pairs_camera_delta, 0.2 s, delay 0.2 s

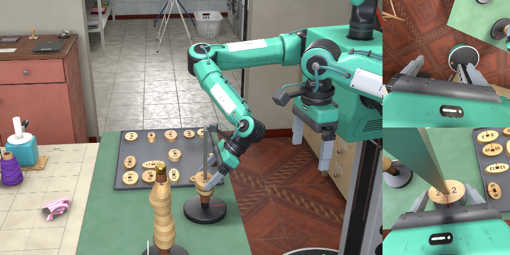R 45 156 1425, -64 72 28, -11 -44 89, 91. L 260 52 1003, 1 90 44, -26 -42 87, 110. Base. Camera 1714, -1 -90 -44

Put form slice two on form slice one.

R: position x=+0 y=+7 z=+4 grip=-18 | L: position x=+0 y=+0 z=+0 rotation rx=-0.1 ry=+0.0 rz=+0.0 | base forward=+0 left=+0 turn_left=+0.0
